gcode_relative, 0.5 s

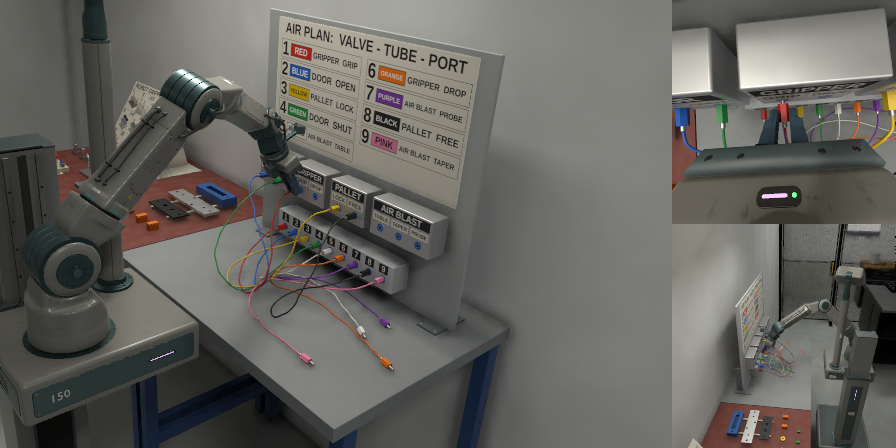R -100 682 1073, 1 50 -87, 100 -1 1, 15. Base. Camera 1134 -387 1686, -65 65 -40, 68 73 8

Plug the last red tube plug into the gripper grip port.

G91 G1 X-0.6 Y9.5 Z0.3 A0.0 B0.0 C0.0 S0.3
